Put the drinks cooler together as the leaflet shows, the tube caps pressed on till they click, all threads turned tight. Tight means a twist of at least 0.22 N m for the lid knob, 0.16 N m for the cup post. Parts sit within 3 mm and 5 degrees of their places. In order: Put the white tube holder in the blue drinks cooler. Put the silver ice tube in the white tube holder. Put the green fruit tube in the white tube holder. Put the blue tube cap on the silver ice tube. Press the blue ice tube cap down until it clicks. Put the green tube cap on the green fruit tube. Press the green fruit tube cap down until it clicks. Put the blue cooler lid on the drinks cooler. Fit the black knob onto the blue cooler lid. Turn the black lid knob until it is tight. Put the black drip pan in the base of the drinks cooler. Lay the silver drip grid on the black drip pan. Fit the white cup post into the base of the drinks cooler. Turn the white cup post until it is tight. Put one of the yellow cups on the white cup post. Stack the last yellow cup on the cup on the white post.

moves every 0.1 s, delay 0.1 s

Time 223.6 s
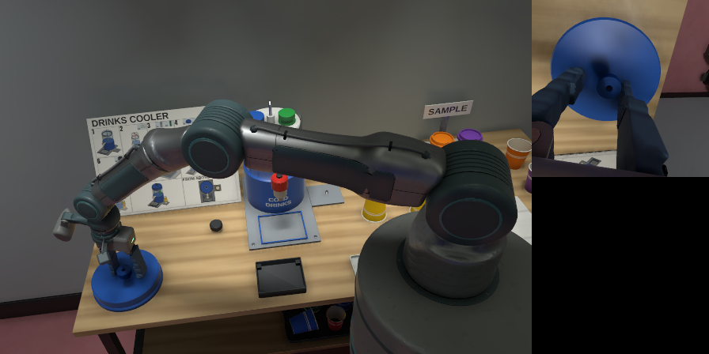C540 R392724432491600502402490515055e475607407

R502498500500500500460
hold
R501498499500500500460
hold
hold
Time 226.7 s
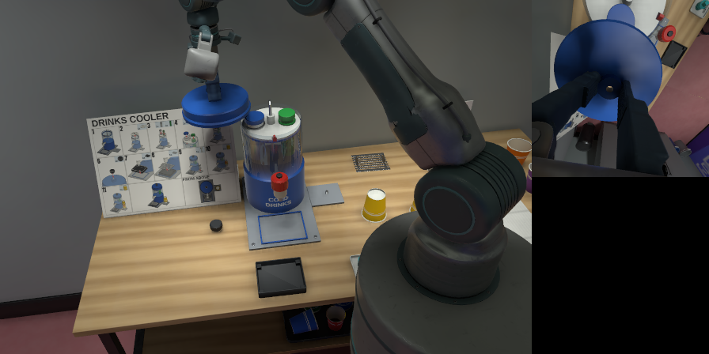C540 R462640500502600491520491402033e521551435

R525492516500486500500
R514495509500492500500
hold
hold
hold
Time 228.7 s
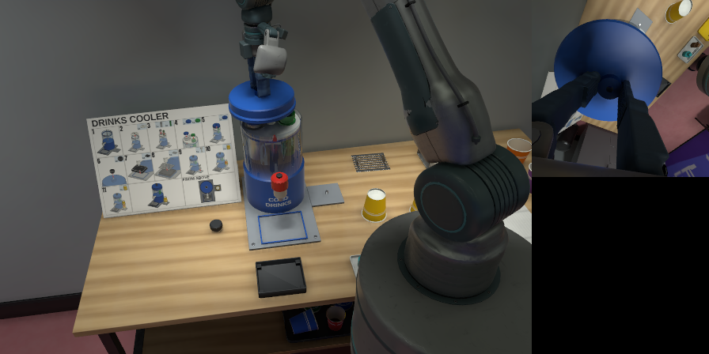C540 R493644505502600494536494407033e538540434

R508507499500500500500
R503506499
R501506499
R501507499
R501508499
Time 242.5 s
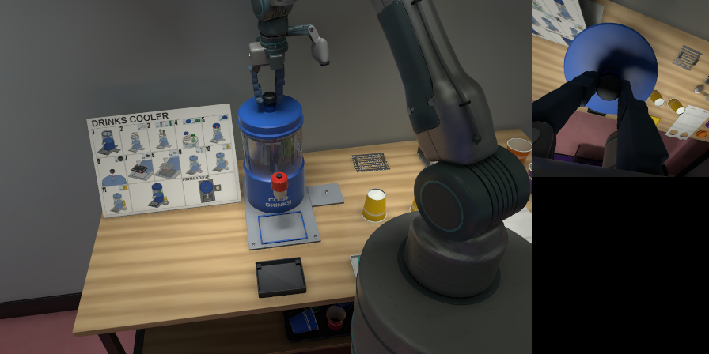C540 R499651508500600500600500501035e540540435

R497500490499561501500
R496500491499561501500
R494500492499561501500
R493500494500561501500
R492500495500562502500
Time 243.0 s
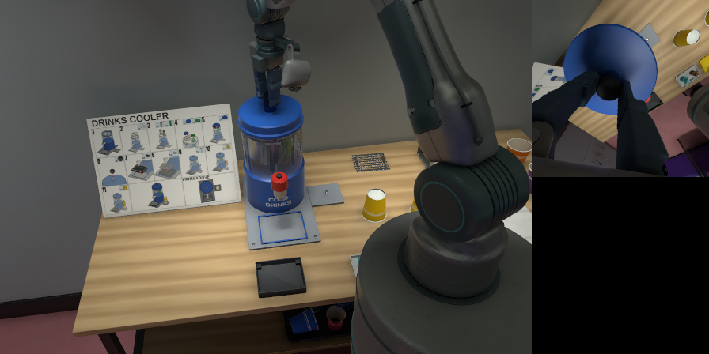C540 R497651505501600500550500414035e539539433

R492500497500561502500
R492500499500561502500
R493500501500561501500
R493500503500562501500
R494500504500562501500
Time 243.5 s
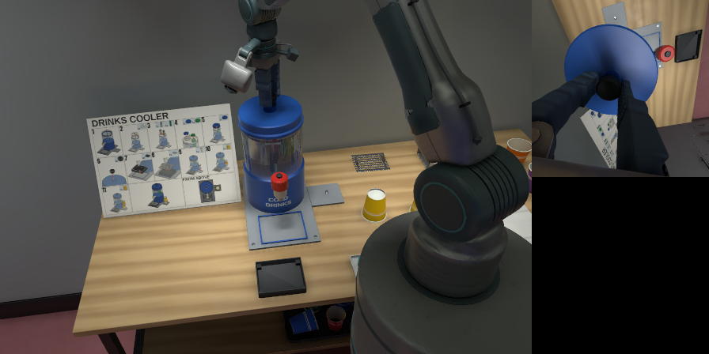C540 R492651505501600500449501414035e537540433

R496500505500561501500
R498500506500561501500
R499500507501562501500
R501500507501562501500
R503500507501561501500
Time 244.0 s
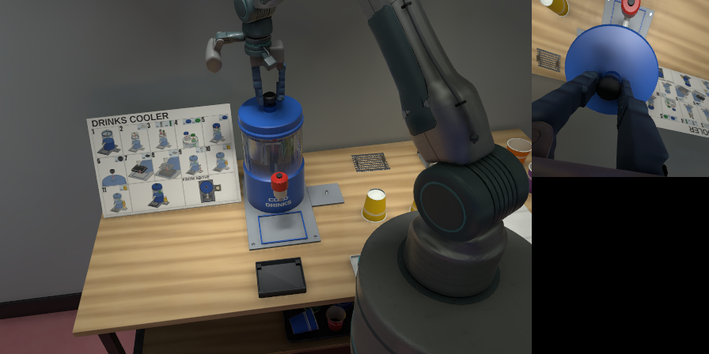C540 R490651509501600500400501503035e535543436

R505500506500561501500
R506500505501562501500
R507500504501562501500
R508500502501562501500
R509500500501562501500
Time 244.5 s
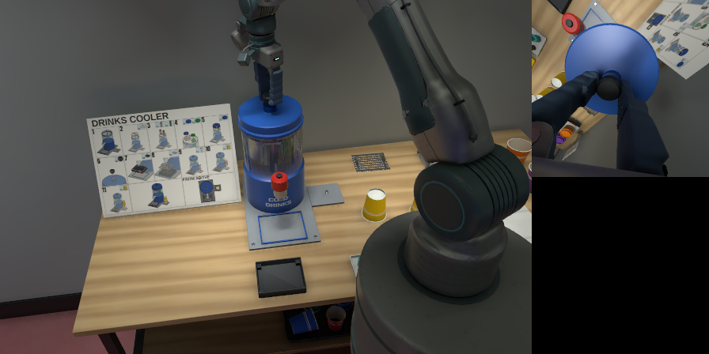C540 R493651513501600499464501593035e536544438

R509500499501561500500
R509500497500561500500
R509500495500560500500
R507500494500552500500
R505500495500540500500
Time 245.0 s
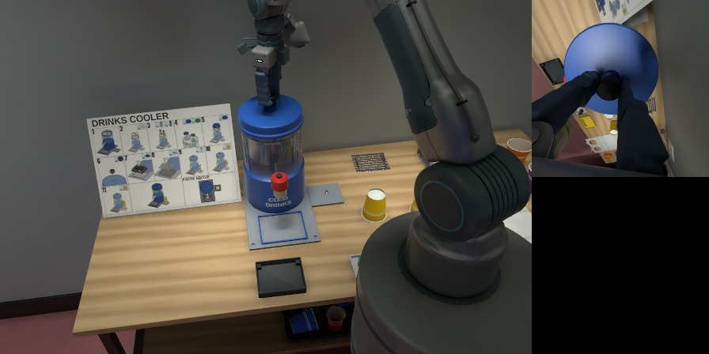C540 R497651512500600500555500584035e538543438

R503500496500523499500
hold
R501500498499502500500
hold
R500500499500500500500
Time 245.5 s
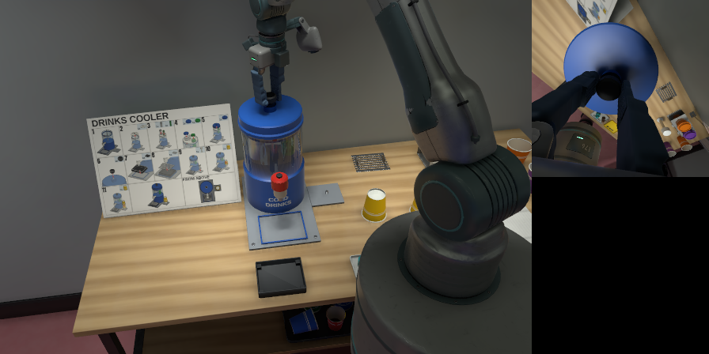C540 R498651511500600500576500565035e539542437

R500500499500500500511
hold
hold
hold
R500499498500499500500
hold
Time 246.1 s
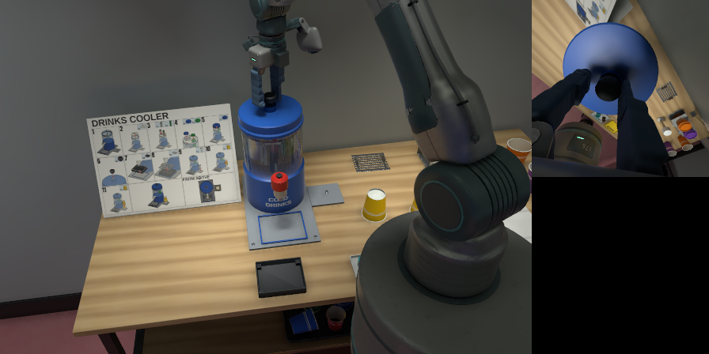C540 R498651511500600500577500564046e539542437

R500498500500493500500
R500498502500482500500
R498498505500467500500
R495499505500453500500
R492499504500444500500
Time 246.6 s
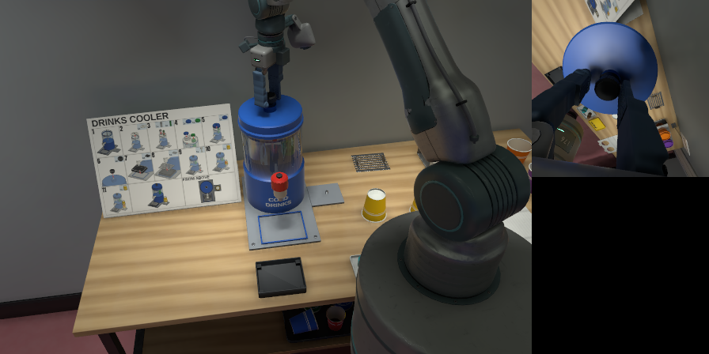C540 R497651513500600499552500585046e539543438

R490499501501441500500
R490498499501440500500
R490498496500440500500
R491499495500440500500
R492499493500440500500
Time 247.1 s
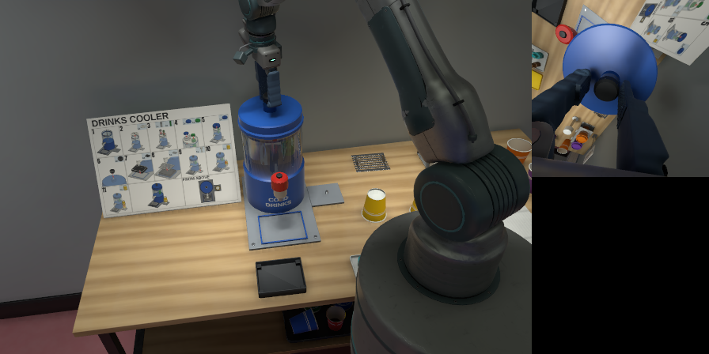C540 R491651513501600500444501583046e535545439

R494499491500440500500
R496498489500440500500
R498499489500440501500
R500498489500440501500
R503498488500440500500
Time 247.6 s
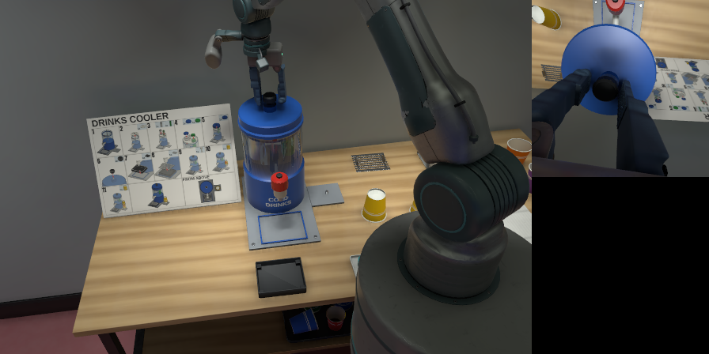C540 R489651508500600501400500502046e535544436

R505499488500440500500
R507499490500440500500
R509499492500441500500
R510499493500441499500
R511498495500440499500
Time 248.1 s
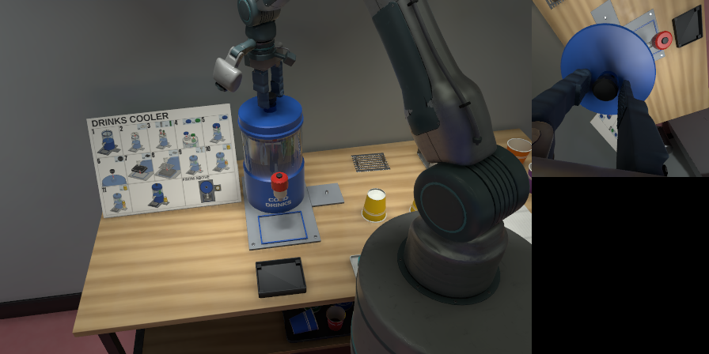C540 R492651504499600501448500415046e537540433

R512498497500440499500
R512499500500440500500
R512499501500440500500
R511499504500440499500
R509498505500445499500
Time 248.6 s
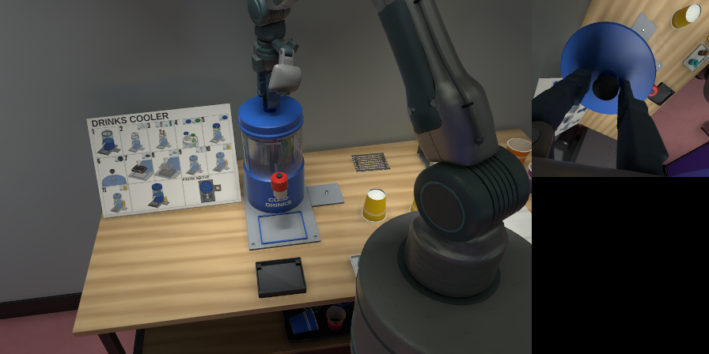C540 R497651504499600500549500413046e540538432

R504499507500454499500
R501499505500469500460
R500499502501485500460
R501498500501496500460
R501498499501500500465
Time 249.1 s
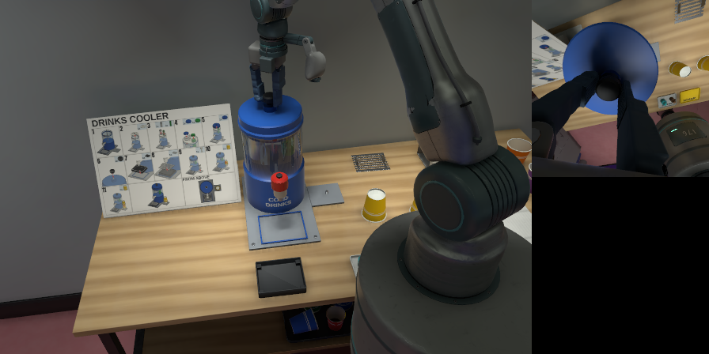C540 R498651506500600500589500454035e540540434

hold
hold
R500498497500513500500
R498498495500537501500
R495498493500555501500
R494498494499562501500
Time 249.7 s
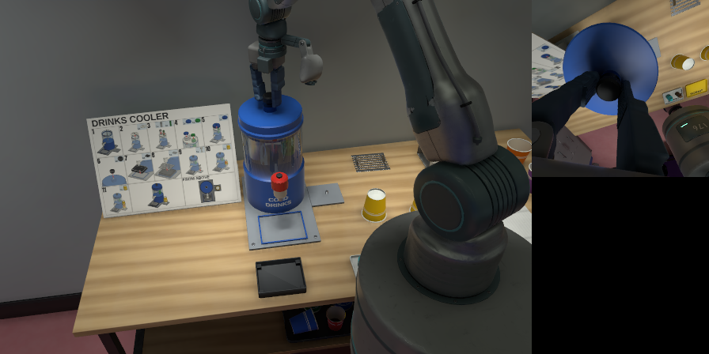C540 R498651506500600500577500436034e540539433

R493498495499562501500
R492498497500563501500
R492498499500563501500
R492498501500563502500
R493498502500562502500
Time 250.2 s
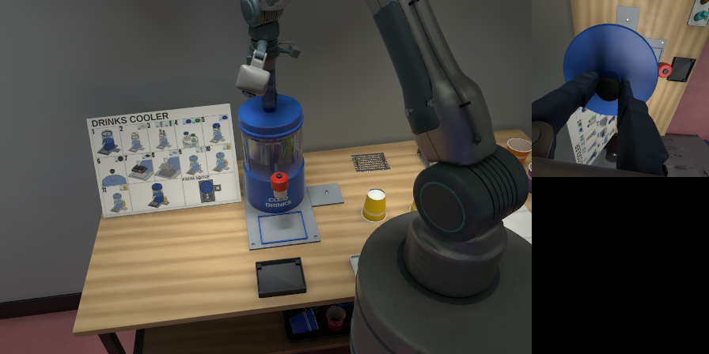C540 R493651504501600500478500402034e537540433

R495498504500562501500
R496498505500563501500
R498498506500563501500
R499498507500563501500
R501498507500563501500
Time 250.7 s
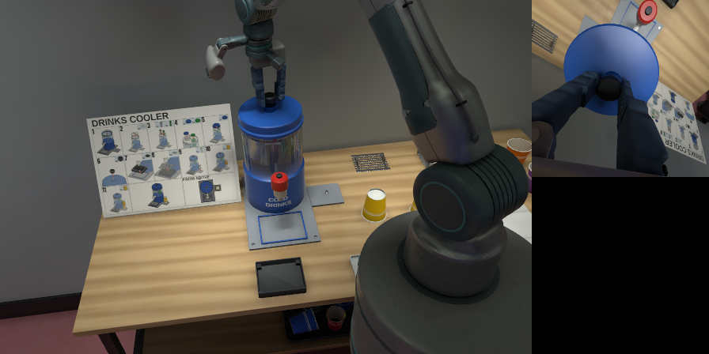C540 R490651508501600500403501474034e536542435

R503498507500563501500
R505498507501563500500
R507498505501563500500
R508498504500563501500
R509498502500563501500
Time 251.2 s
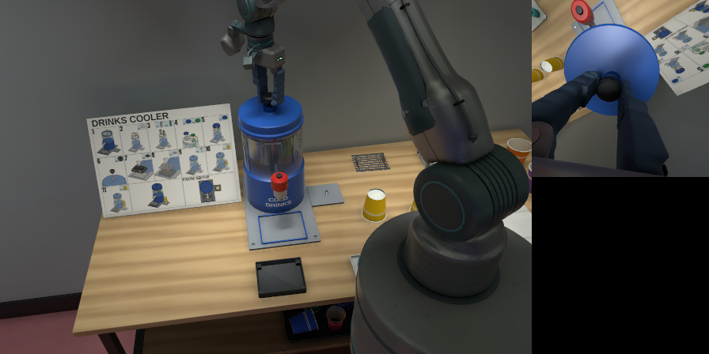C540 R492652512501600500433501575034e536544438

R510498500500563500500
R510498498500563500500
R510498496500563500500
R509498495500557500500
R507498494500548500500
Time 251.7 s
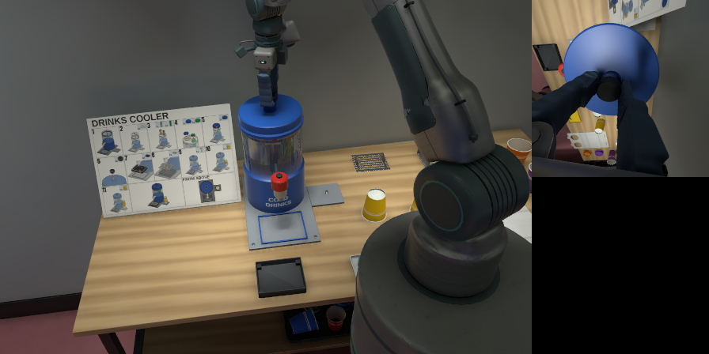C540 R496652513500600500537501593034e538543438

R505498495500532500500
R503498497500516500500
hold
hold
hold
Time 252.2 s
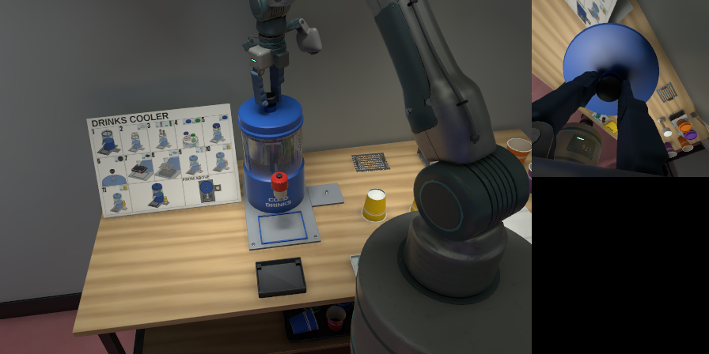C540 R498652511500600500577500564034e539542437

R501498498500499500512
hold
hold
hold
hold
hold
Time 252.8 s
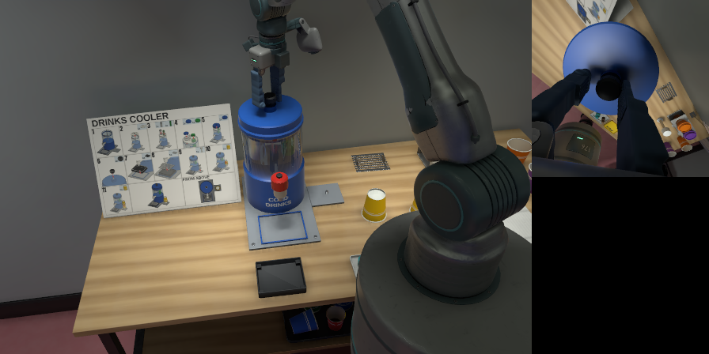C540 R498651511500600500576500565046e539542437

R500499501500494500500
R500499503500483500500
R498499505500467500500
R495499505500453499500
R492498504500444499500
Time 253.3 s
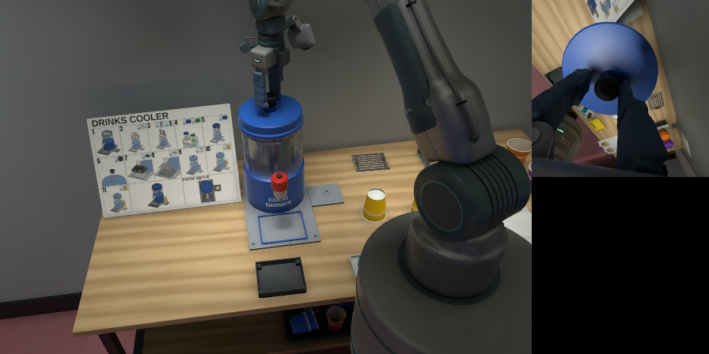C540 R497651513500600499552500585046e539543438

R490498501500440500500
R490498499500440501500
R490499496501440500500
R491499494501440500500
R492499492500440500500
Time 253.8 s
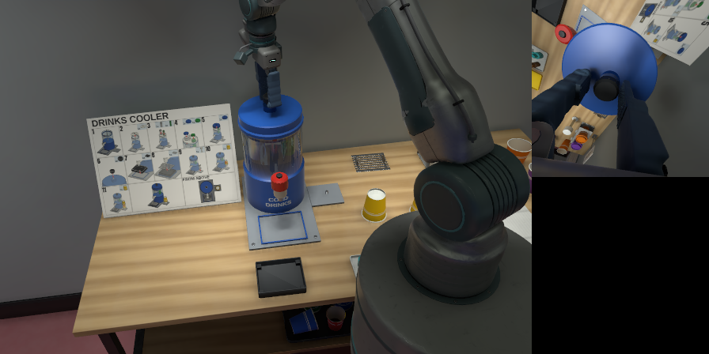C540 R492651513501600500453500588046e536545439

R494499491500440500500
R496499490500440500500
R498498489500440500500
R500498489500440500500
R503498488500441500500
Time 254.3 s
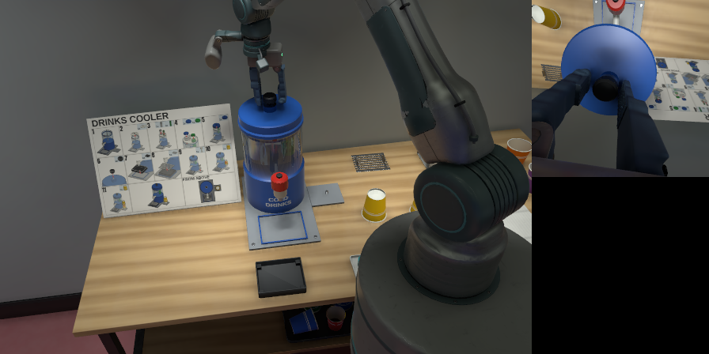C540 R489651508501600501400501502046e535544436

R505499489500441500500
R507499490500440500500
R509499491500440500500
R510499493500440499500
R511498495500440499500
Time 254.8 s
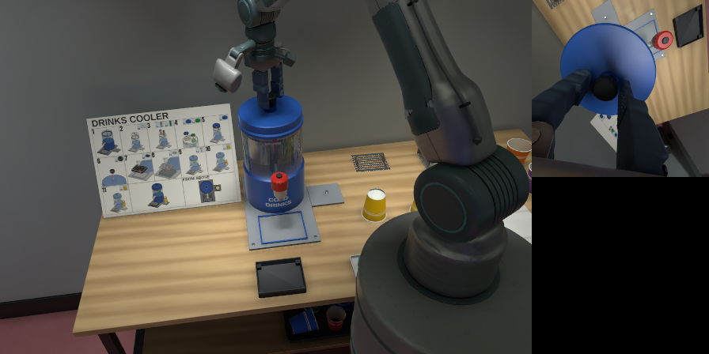C540 R492652503500600501458501409046e537540432

R512498498500440499500
R513499499499440499500
R512499501500440499500
R510499504500440500500
R508498506500445500500
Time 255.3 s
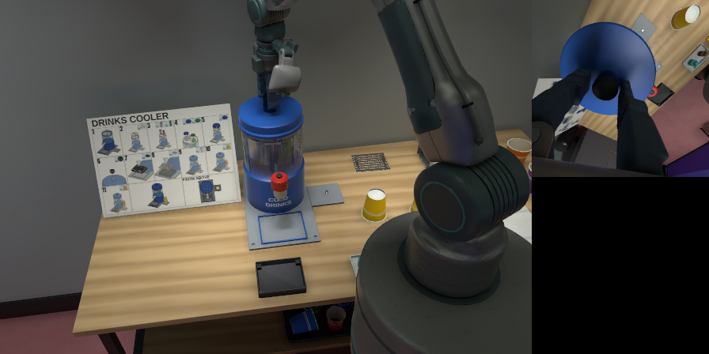C540 R497651504499600500549500413046e539539432

R505499507500454499500
R502499505500469499460
R500499502500485500460
R500498500501496500460
hold
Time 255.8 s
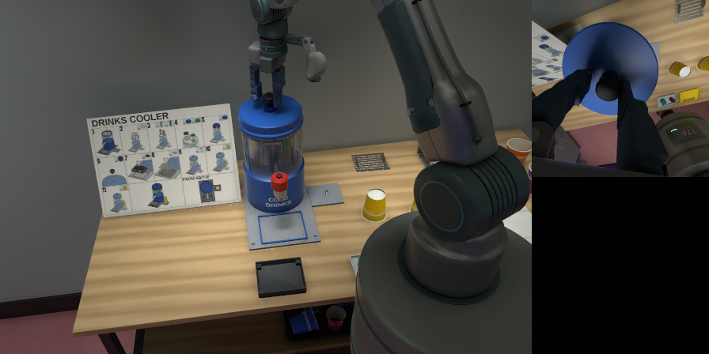C540 R498652506500600499589500454038e540540434

R501498499500500500490
R501498499500501501490
R500498497500514501490
R498498494500537500500
R495498493500555500500
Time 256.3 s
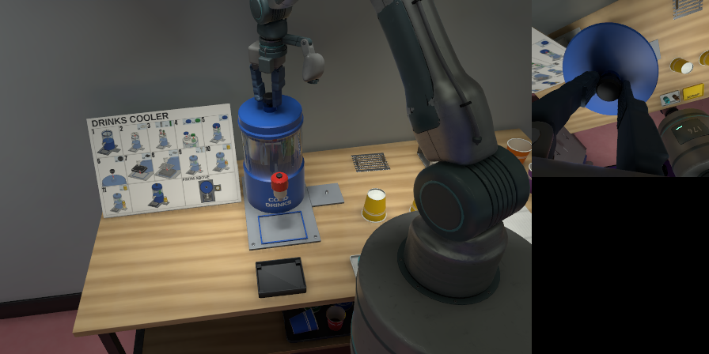C540 R498652506500600499582500443034e540540434

R493498493500561501500
R492498495500562501500
R492498497500563501500
R492498499500563501500
R492498501500563502500
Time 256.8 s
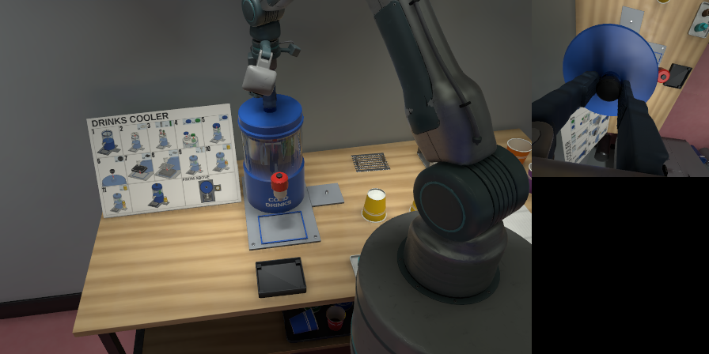C540 R494652504501600500489500401034e538540433

R493498503501562502500
R494498504501563501500
R496498505500563501500
R497498506500563501500
R499498507500563501500
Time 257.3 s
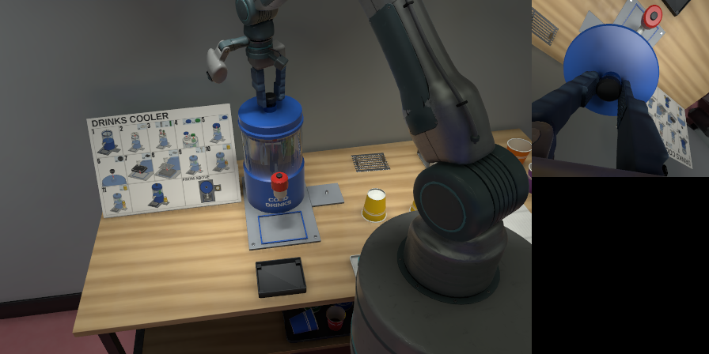C540 R491652507500600500407501464034e536542435

R501498507500563501500
R503498507500563501500
R505498506500563500500
R507498505500563500500
R508498504500563500500
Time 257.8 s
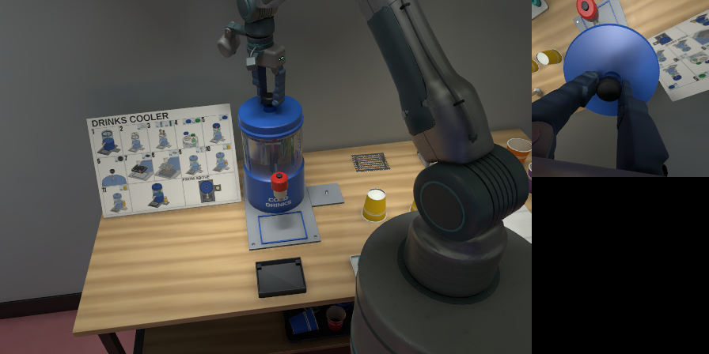C540 R491652511500600500425501567034e536544438

R509498502500563500500
R510498500500563500500
R510498498500563500500
R510498496500563500500
R509498495500558500500
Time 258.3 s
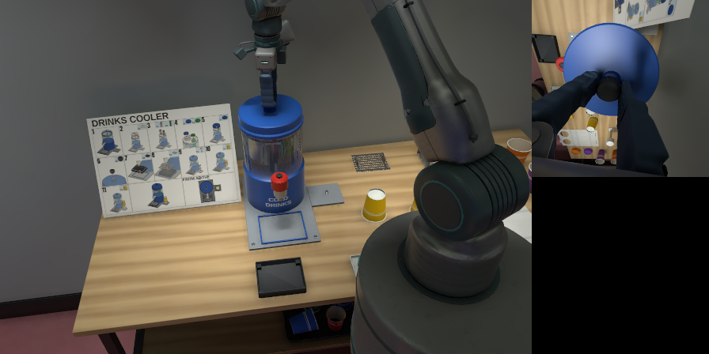C540 R496652513500600500526500597034e538544438

R507498494499548500500
R505498495499533500500
R503498497499516500500
hold
hold
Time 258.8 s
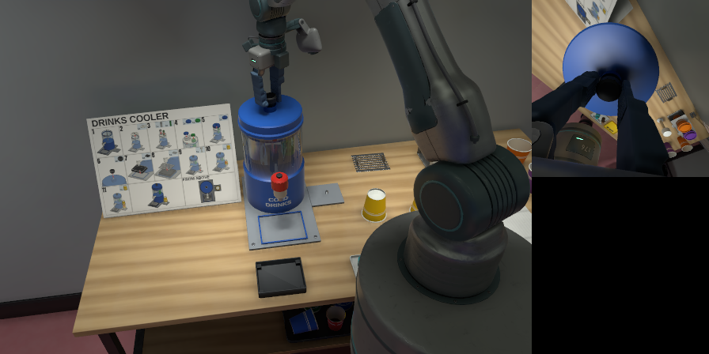C540 R498652511500600500576500565034e539542437

R501498498500500500512
hold
hold
hold
R500499499500498500500
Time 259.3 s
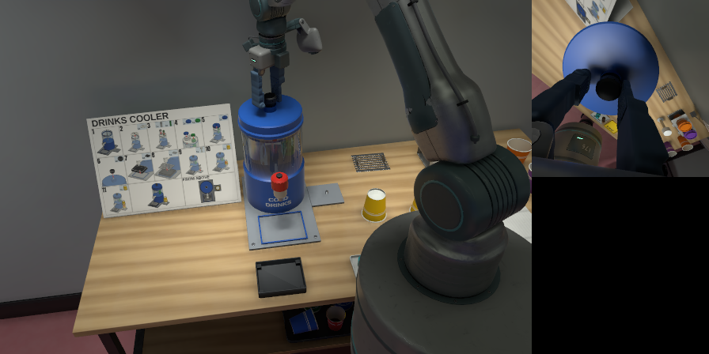C540 R498652511500600500576500564046e539542437

R500499502500488500500
R499499505500475500500
R497499506500459500500
R494499504500448500500
R491499502500442500500
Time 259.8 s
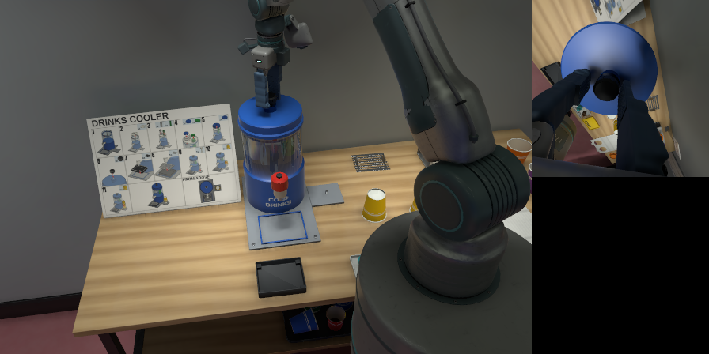C540 R497652513500600499544500590046e538544438

R489498500501440500500
R489498498501440500500
R490499495500440500500
R492499493500440500500
R494499492500440500500
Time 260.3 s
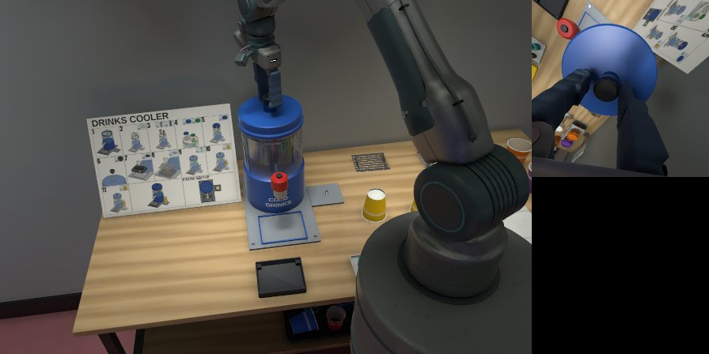C540 R491652513501600500444501583046e535545439

R495498490500440500500
R497499489500440500500
R499499489500440500500
R502498489500440500500
R504498488500440500500
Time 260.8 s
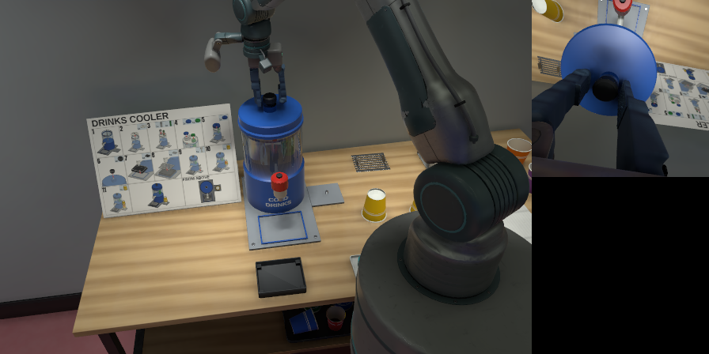C540 R489652508501600501400501492046e535543436

R505498489500440500500
R507499490500440500500
R509499492500440500500
R511499494500441500500
R512498496500441499500
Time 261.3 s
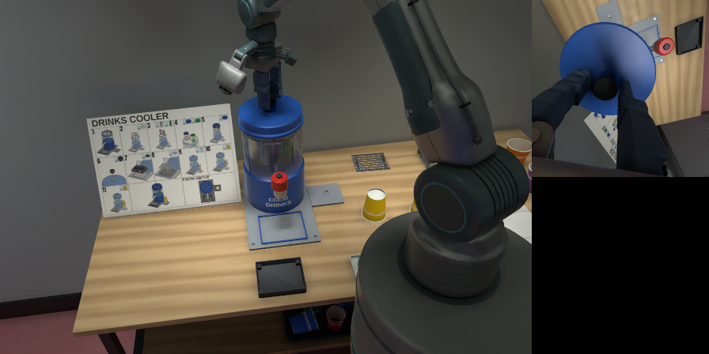C540 R492652503499600501458501409046e537540433

R513498499500440499500
R512499501500440499500
R511499503500440499500
R510499505500442499500
R507499506500449499500
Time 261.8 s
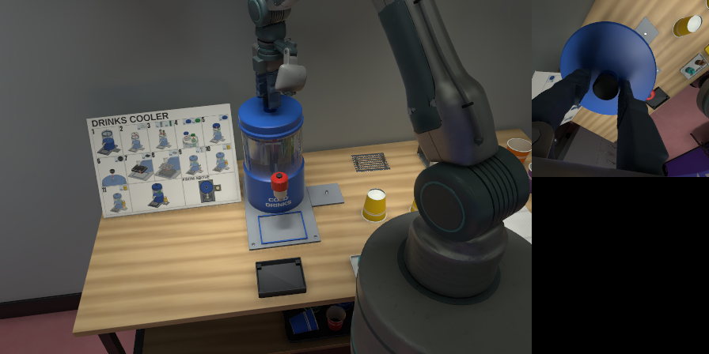C540 R497652504499600500558500418046e540539432

R503499506500460500460
R501499503500477500460
R501498501500491500460
hold
hold
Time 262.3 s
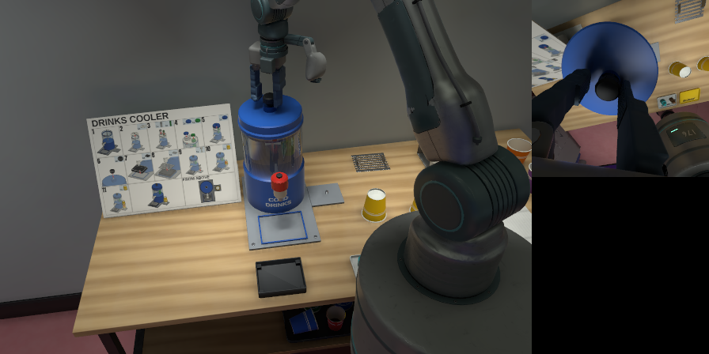C540 R499652506500600499589500454046e540540434

R500499499
R500499499500501500464
hold
R501499498500504500500
R499499496500524500500
